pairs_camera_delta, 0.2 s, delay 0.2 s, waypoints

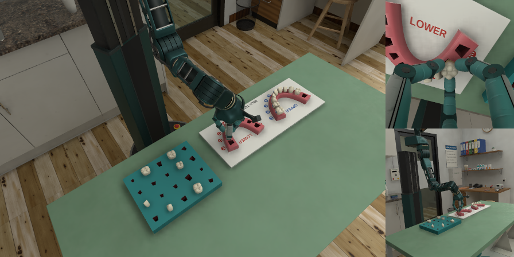R 126 9 890, 7 61 79, -89 40 -23, 20, tips 0 -17 152, 15 9 152, -17 10 152. Base. Camera 776, -7 -62 -78

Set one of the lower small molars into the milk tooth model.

position x=+1 y=+7 z=+12 rotation rx=+0.0 ry=+0.6 rz=+0.7 grip=-15 thumb thumb_x=+0 thumb_y=+6 thumb_z=-3 index index_x=-8 index_y=-3 index_z=-4 middle middle_x=+8 middle_y=-5 middle_z=-4 | base forward=+0 left=+0 turn_left=+0.0
